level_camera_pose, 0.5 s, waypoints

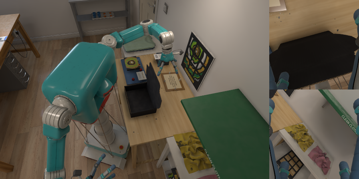R -85 672 117, 78 10 62, 62 5 -79, 126, tips 0 -73 123, 72 0 123, 0 72 123, -72 0 123. L 218 714 739, 17 97 -16, 69 -23 -68, 126, tips 0 73 123, 95 0 110, 0 -73 123, -95 0 110. Base. Camera 1058, 0 78 62, 100 0 0
R479668279578510562562505421126t500500500i500500500m500500500r500500500 L555678435517597484569477432126t500500500i500500500m500500500r500500500 B500500500

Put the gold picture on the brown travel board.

L574710464508599492590489458126i502500499r498500499
